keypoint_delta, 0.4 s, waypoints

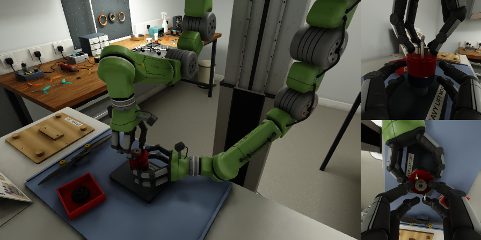R -143 418 470, 0 100 1, -35 1 -94, 28, tips 18 -22 147, 18 22 147, -18 10 143, -18 -10 143. L -124 474 463, -100 0 5, 5 0 100, 72, tips 19 44 146, 18 -44 146, -18 -43 147, -18 44 146. Base. Camera 549, 0 56 83, 100 0 0

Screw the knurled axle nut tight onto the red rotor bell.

R502499484459501491541500508t500501500i500499499m500510503r500490503 L500500500500500505499500496t500500500i500499500m500500500r500500500
